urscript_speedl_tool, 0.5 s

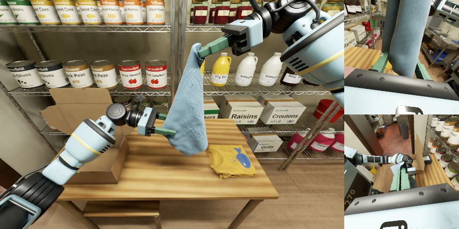R 81 73 381, -91 42 -5, -5 0 100, 2. L 4 328 379, 98 18 -10, -10 0 -100, 64. Base. Head 0 36. Camera 1451, 0 59 81, 100 0 0

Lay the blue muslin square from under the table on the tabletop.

speedl(in_tool([0.000, 0.000, 0.000, 0.00, 0.00, 0.00]), a=5) # right
rq_move(252) # right
speedl(in_tool([0.000, 0.000, 0.000, 0.00, 0.00, 0.00]), a=5) # left
rq_move(150) # left
set_base([0.000, 0.000, 0.000])
set_head([0.00, 0.00])
